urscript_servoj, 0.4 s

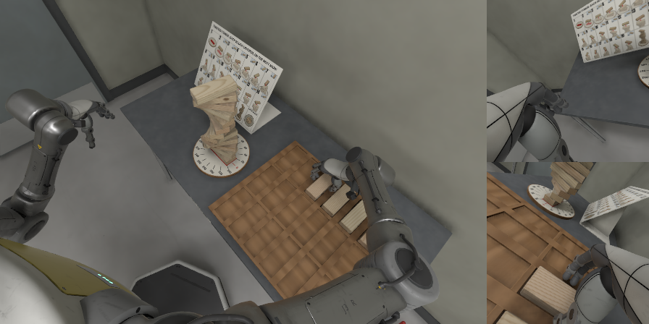R joints 42 54 -53 65 107 -52 -65, 666 -406 761, -1 0 -100, 46 89 0, 55, tips 13 15 134, 26 87 136, 7 86 136, -11 43 71. L joints 6 23 -6 140 7 -109 33, 476 335 949, -1 0 -100, -97 -26 1, 104, tips 9 10 133, 25 -112 135, 6 -113 135, -11 -113 131. Torso joints 768. Base. Camera 175 -276 1587, 48 19 -86, 37 -93 1
servoj([0.7391, 0.9463, -0.9258, 1.1279, 1.8706, -0.9042, -1.1264]) # right
rq_move(119) # right
set_thumb([0.013, 0.015, 0.134]) # right
set_index([0.026, 0.087, 0.136]) # right
set_middle([0.007, 0.086, 0.136]) # right
set_ring([-0.011, 0.043, 0.071]) # right
servoj([0.1010, 0.3972, -0.1017, 2.4467, 0.1302, -1.9061, 0.5680]) # left
rq_move(0) # left
set_thumb([0.009, 0.010, 0.133]) # left
set_index([0.025, -0.112, 0.135]) # left
set_middle([0.006, -0.113, 0.135]) # left
set_ring([-0.011, -0.113, 0.131]) # left
set_torso([0.768])
set_base([0.000, 0.000, 0.0000])

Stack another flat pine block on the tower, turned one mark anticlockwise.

servoj([0.7333, 0.9191, -0.9201, 1.0890, 1.8659, -0.9017, -1.1539]) # right
rq_move(176) # right
set_thumb([0.014, 0.028, 0.132]) # right
set_index([0.025, 0.077, 0.135]) # right
set_middle([0.007, 0.076, 0.134]) # right
set_ring([-0.011, 0.044, 0.070]) # right
